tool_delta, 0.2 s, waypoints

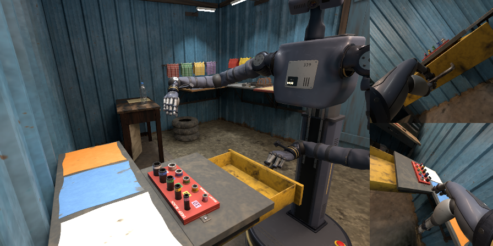R -68 256 1006, -3 94 -34, -8 -34 -94, 96, tips 15 -12 123, 21 106 124, 4 106 125, -13 107 122, -28 104 102. L 339 479 767, -61 71 -35, 62 70 35, 0, tips 15 -41 123, 23 -51 125, 8 -50 123, -10 -43 55, -22 -42 50. Base. Camera 1207, -2 29 96, 100 5 0

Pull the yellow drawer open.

R501500499500500500500t500500500i500500500r500500500l500500500 L501506488500500500500t504470484i496519491m497510494r500501500l500500500 B500500500
